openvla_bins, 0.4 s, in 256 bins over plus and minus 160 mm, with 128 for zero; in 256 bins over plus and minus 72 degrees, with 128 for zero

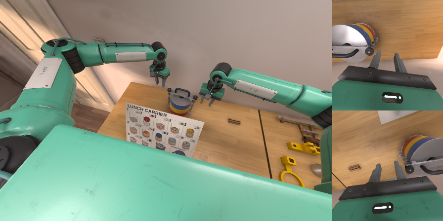R 234 -46 651, 0 54 84, -92 -33 22, 37. L -37 -175 718, 0 54 84, -87 -41 27, 37. Base. Camera 742, 0 -54 -84

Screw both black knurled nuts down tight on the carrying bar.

127 128 128 128 128 128 87 90 125 140 128 121 116 87 128 128 128
